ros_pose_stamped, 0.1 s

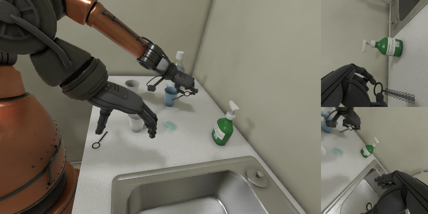R 461 -230 216, 0 0 -100, 100 0 0, 81, tips 13 -10 103, 18 89 104, 3 90 105, -11 90 102. L 718 27 124, 47 26 -84, -77 58 -25, 12, tips 14 -21 91, 15 -55 92, 5 -37 54, -8 -35 48. Camera 456 -447 443, 25 75 -61, 97 -22 12
right_pose: {position: {x: 0.4607, y: -0.2302, z: 0.2164}, orientation: {x: -0.707, y: -0.707, z: 0.000, w: 0.000}}
right_gripper: {position: 0.0806}
right_thumb: {thumb_x: 0.0125, thumb_y: -0.0103, thumb_z: 0.1033}
right_index: {index_x: 0.0178, index_y: 0.0890, index_z: 0.1043}
right_middle: {middle_x: 0.0033, middle_y: 0.0896, middle_z: 0.1053}
right_ring: {ring_x: -0.0106, ring_y: 0.0899, ring_z: 0.1022}
left_pose: {position: {x: 0.7180, y: 0.0271, z: 0.1243}, orientation: {x: -0.457, y: 0.844, z: 0.004, w: 0.281}}
left_gripper: {position: 0.0124}
left_thumb: {thumb_x: 0.0142, thumb_y: -0.0211, thumb_z: 0.0908}
left_index: {index_x: 0.0148, index_y: -0.0553, index_z: 0.0924}
left_middle: {middle_x: 0.0054, middle_y: -0.0369, middle_z: 0.0544}
left_ring: {ring_x: -0.0085, ring_y: -0.0347, ring_z: 0.0483}

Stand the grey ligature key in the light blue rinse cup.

right_pose: {position: {x: 0.4606, y: -0.2302, z: 0.2165}, orientation: {x: -0.707, y: -0.707, z: 0.000, w: 0.000}}
left_pose: {position: {x: 0.7170, y: 0.0456, z: 0.1408}, orientation: {x: -0.448, y: 0.829, z: 0.007, w: 0.335}}
left_gripper: {position: 0.0000}
left_thumb: {thumb_x: 0.0141, thumb_y: -0.0224, thumb_z: 0.0893}
left_index: {index_x: 0.0157, index_y: -0.0491, index_z: 0.0899}
left_middle: {middle_x: 0.0054, middle_y: -0.0369, middle_z: 0.0543}
left_ring: {ring_x: -0.0085, ring_y: -0.0348, ring_z: 0.0482}
